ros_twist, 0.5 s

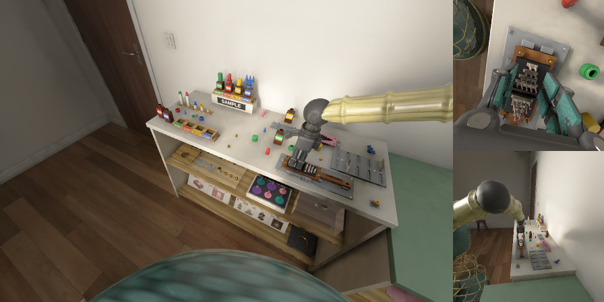R 656 -200 52, 1 -1 -100, 94 -34 1, 46. Base. Head 10 45. Camera 130 13 591, 69 12 -71, 17 -99 0

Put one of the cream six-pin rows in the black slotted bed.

twist: {linear: {x: 0.025, y: -0.148, z: 0.053}, angular: {x: 0.00, y: -0.01, z: 0.00}}
gripper: {position: 0.058}
cmd_vel: {linear: {x: 0.000, y: 0.000}, angular: {z: 0.000}}
head: {pan: 0.00, tilt: 0.00}
